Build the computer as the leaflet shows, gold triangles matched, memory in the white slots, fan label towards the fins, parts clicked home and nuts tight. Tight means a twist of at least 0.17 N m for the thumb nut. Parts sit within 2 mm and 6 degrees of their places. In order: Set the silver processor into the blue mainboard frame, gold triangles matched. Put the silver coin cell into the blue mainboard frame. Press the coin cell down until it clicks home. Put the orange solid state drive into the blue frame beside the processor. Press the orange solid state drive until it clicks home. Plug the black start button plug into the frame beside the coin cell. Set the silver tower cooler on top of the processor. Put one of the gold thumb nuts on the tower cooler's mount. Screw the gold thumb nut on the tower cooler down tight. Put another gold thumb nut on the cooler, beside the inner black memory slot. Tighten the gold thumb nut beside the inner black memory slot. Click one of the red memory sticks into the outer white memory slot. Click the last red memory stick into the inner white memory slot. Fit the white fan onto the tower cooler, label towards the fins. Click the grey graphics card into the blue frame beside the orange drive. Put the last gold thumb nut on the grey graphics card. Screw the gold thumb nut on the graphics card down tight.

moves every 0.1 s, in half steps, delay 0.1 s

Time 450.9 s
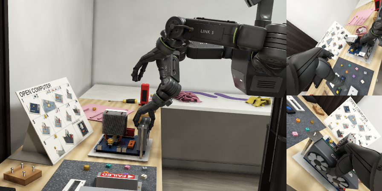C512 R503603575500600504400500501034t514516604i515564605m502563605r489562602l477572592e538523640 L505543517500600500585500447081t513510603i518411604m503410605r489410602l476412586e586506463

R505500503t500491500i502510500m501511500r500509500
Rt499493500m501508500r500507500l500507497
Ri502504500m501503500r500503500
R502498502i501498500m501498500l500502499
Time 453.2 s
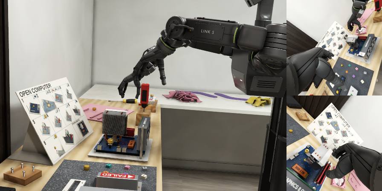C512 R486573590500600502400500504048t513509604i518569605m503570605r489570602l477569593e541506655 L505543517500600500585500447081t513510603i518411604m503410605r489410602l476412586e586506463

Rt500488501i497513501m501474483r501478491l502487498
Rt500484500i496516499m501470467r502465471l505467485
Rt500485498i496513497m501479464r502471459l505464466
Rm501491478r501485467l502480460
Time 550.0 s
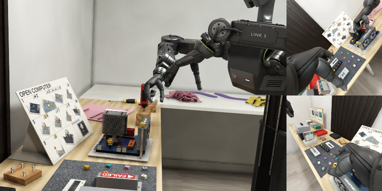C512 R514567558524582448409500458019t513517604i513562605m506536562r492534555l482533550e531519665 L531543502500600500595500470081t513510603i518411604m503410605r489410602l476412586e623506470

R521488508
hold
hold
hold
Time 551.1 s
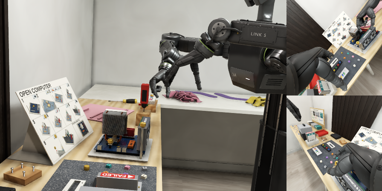C512 R518564559524582448409500458019t513517604i513562605m506536562r492534555l482533550e532517667 L531543502500600500595500470081t513510603i518411604m503410605r489410602l476412586e623505470

done
